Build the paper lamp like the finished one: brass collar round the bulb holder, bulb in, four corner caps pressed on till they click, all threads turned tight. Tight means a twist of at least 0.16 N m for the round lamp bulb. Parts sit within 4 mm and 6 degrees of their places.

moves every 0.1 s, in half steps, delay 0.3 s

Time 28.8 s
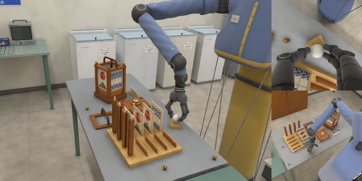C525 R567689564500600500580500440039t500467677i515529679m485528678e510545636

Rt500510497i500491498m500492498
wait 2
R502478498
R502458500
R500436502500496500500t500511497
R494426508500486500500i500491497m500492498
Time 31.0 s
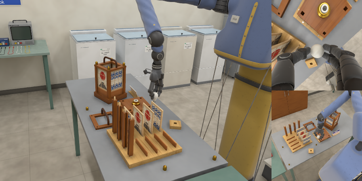C525 R533665594500600500544500590036t500470676i515528678m485528678e507509671

R445480545500414502500e511466542
R445480547500416502500e511468538
R447484547502416502500e511476540
R447488543500418502500e511508558
R453500539500428502500e509544578
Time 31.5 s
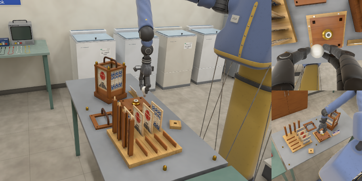C525 R518661606500600499468501595036t500470676i515528678m485528678e510499684

R472526526500454500500e501578564
R490552510502480500500e495596540
R500552500e496590524
R502534496e500568522
R504514496
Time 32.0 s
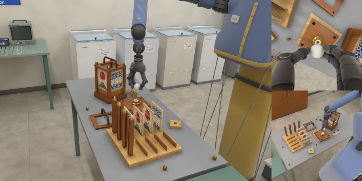C525 R506663616501600500421501562036t500470676i515528678m485528678e512504699

R506504500500500502500
hold
hold
hold
hold
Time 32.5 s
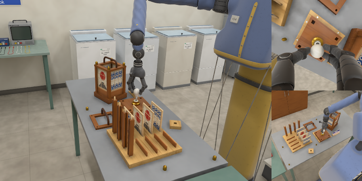C525 R506670616500600501420500561036t500470676i515528678m485528678e511518702

R502496498
hold
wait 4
R500498498e502516510
R498502498e502524510
R500506498e502526510
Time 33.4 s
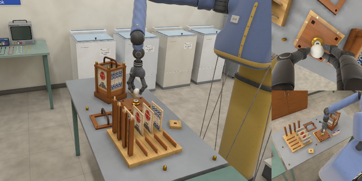C525 R506670616500600500421500561036t500470676i515528678m485528678e512518702

R502508498e502524510
R502508500e502522508
R504508500e500514502
R504508498
R502506498
